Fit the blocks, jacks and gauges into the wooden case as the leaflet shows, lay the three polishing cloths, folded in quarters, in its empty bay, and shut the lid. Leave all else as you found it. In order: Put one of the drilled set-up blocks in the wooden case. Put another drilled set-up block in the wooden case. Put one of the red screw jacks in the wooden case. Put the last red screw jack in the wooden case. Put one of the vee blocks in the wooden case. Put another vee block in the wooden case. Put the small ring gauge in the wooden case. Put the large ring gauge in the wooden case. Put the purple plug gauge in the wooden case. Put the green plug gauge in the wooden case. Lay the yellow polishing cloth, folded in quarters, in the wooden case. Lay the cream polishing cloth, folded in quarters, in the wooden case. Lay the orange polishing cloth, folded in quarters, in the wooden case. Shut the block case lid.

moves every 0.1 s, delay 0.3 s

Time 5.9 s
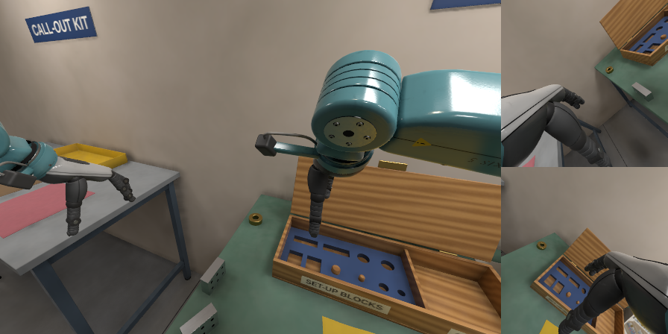C532 R525557323500600500534500594096t515488623i521606624m504606625e582519268 L416567329500600500466500406096t515512623i521394624m504394625e378577276 E520532

hold
hold
hold
hold
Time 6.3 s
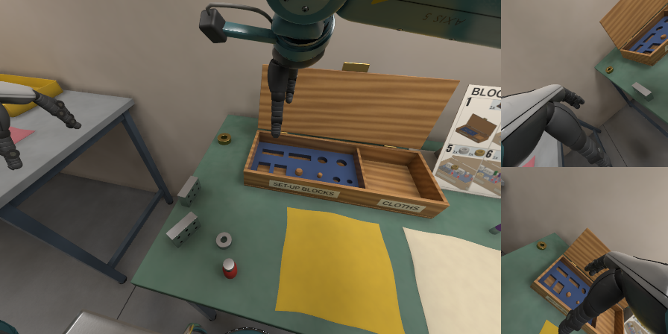C548 R512551327500600500522500598096t515488623i521606624m504606625e576513281 L403561319500600500478500402096t515512623i521394624m504394625e373571261 E512547

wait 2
R497502499500498500500t500504501i500497501m500496500
R493505497500496500500t500509501i500491501m500491500
R488509495500493500500t500510501i500489501m500488500
R483512493500490500500t500513500i500488500m500488500
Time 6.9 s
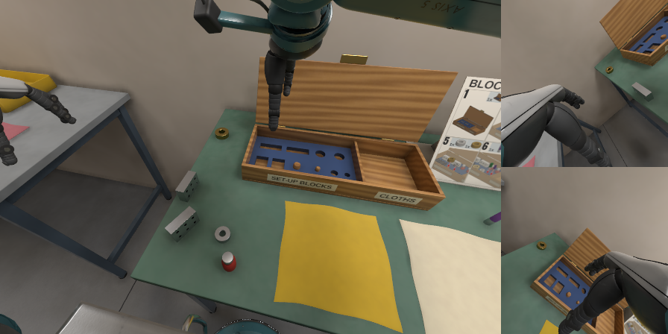C548 R511551327500600500520500598096t515489623i521605624m504605625e576513281 L403561318500600500479500402096t515512623i521394624m504394625e373570261 E512548

R478516491500487500500t500512500i500489500m500488500
R475519489500485500500t500512500i500489500m500488500
R473520488500484500500t500511500i500489500m500488500
R473519488500484500500t500505500i500496500m500495500
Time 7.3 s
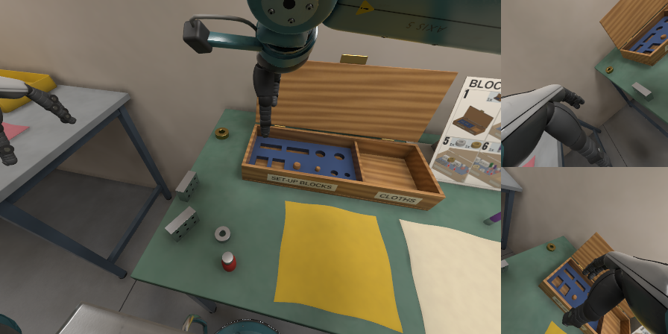C548 R504556324500600500506500600071t515504624i521590626m504590625e574515282 L403561318500600500479500402096t515512623i521394624m504394625e373570261 E512548

R473519488500484501500t500504500i500496500m500496500
R473520489500484501500t500501500m500499500
R473520489500484500500t500511499i500491499m500495499
R473519489500484500500t499500500i500499500m500499500
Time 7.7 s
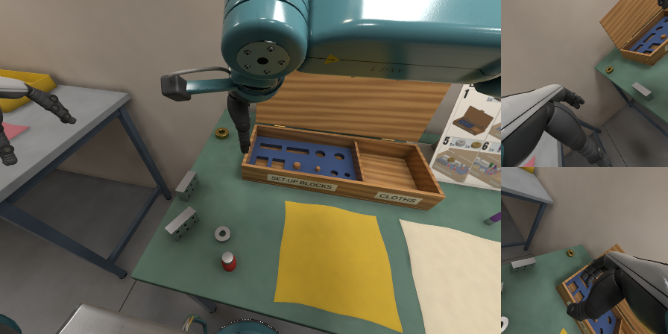C548 R493564319500600500483500599053t515513624i521581626m504581625e570520285 L403561318500600500479500402096t515512623i521394624m504394625e373570261 E512548

R473519488500484501500t500510499i500494499m500496499
R473520488500484501500t500497500i500503500m500501500
R473520488500484500500
R473519489500484500500
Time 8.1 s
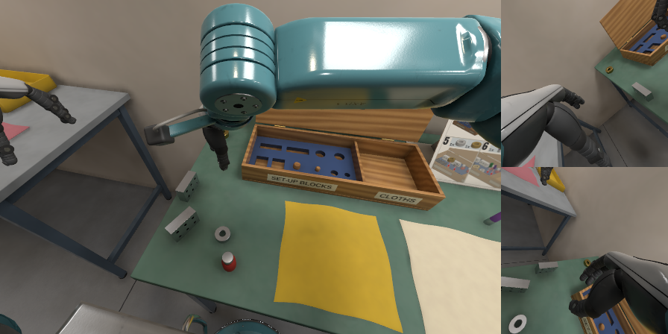C548 R481572315500600500460500592043t515518624i521576625m504577625e565525287 L403561318500600500479500402096t515512623i521394624m504394625e373570261 E512548

R473519489500484500500
R473520489500484500500
R473522489500484501500
R474526489500485501500
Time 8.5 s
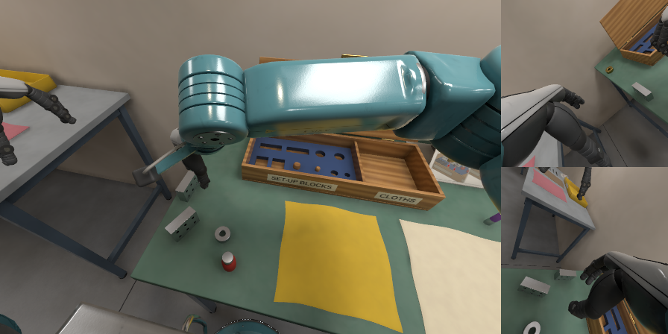C548 R469581310501600500440500580047t515516624i521578625m504578625e558531289 L403561318500600500479500402096t515512623i521394624m504394625e373570261 E512548

R479533491500488500500e486530501
R485538494500491500500e490539500
R492536496500495501500e496538499
R498529498e499534497
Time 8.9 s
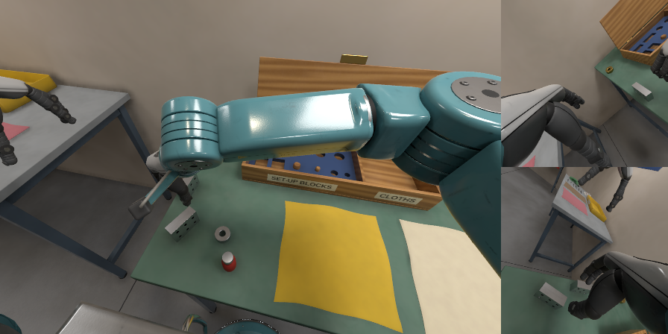C548 R459592305501600500424500565047t515516624i521578625m504578625e551540289 L403561318500600500479500402096t515512623i521394624m504394625e373570261 E512548

R500520500e501525497
R500512500e500516498
R500506500e500508499
Re500504499
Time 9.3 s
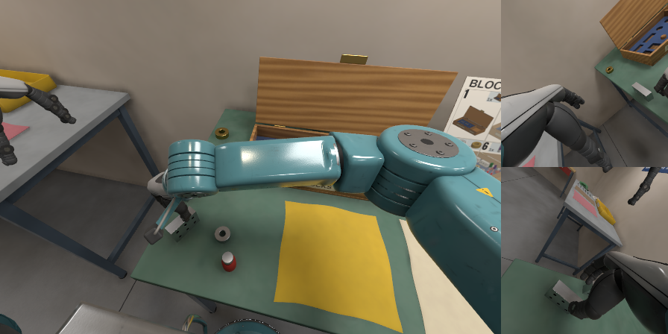C548 R457605304500600500421500561047t515516624i521578625m504578625e550554288 L403561318500600500479500402096t515512623i521394624m504394625e373570261 E512548

hold
hold
R500502501
R500505501
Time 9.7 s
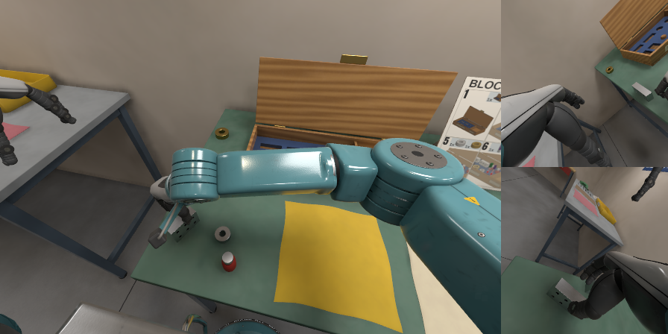C548 R457606304500600500421500562047t515516624i521578625m504578625e550556288 L403561318500600500479500402096t515512623i521394624m504394625e373571261 E512548

R500509500
R499512499e499513497
R499515500e498519496
R499517500e498519495
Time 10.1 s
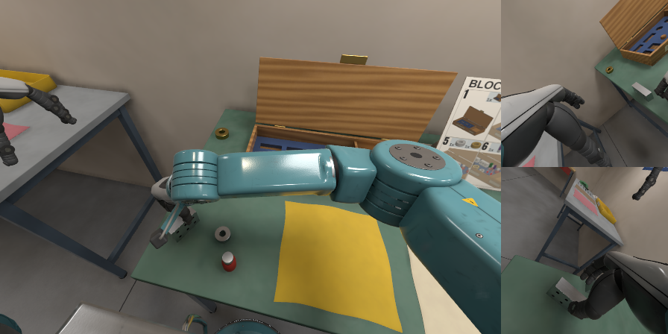C548 R457608304500600500421500562047t515516624i521578625m504578625e550557288 L403561318500600500479500402096t515512623i521394624m504394625e373571261 E512548

R500516500e498516496
R499513500e498514496
R500509501500500499500e498512496
R500505500e499510496
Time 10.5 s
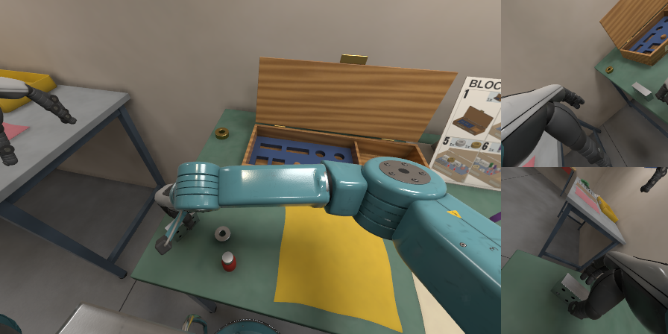C548 R456615304500600500421500562047t515516624i521578625m504578625e549565286 L403561318500600500479500402096t515512623i521394624m504394625e373570261 E512548

R500502500
hold
hold
hold
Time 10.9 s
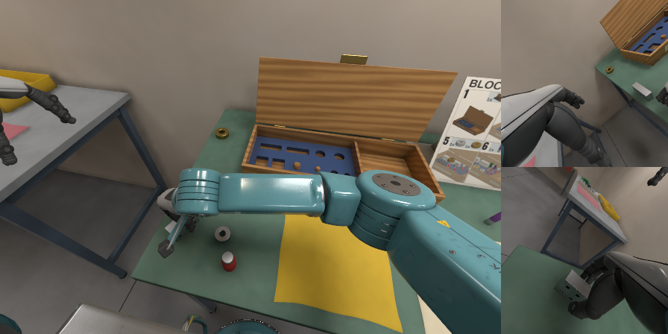C548 R456617304501600500421501562047t515516624i521578625m504578625e549569284 L403561318500600500479500402096t515512623i521394624m504394625e373570261 E512548

Rt500503500i500498500m500498500
Rt500508500i500492500m500492500
Rt500512500i500489500m500489500
Rt500511500i500489500m500489500
Rt500510500i500490500m500490500
Rt501506499i500495499m500498500
